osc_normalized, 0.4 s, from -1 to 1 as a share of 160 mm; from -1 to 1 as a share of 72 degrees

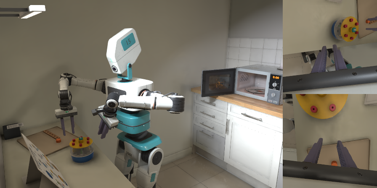R 425 -170 130, 0 0 -100, 97 -23 0, 46. L 390 181 223, 0 -50 -86, 1 -86 50, 20. Base. Camera 1006 1203 778, -64 -72 -27, -74 67 -3

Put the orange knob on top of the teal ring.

[0.039, -0.570, -0.233, 0.001, 0.002, 0.101, 0.29, 0.000, 0.000, 0.000, 0.000, 0.000, 0.000, 0.69, 0.000, 0.000, 0.000]
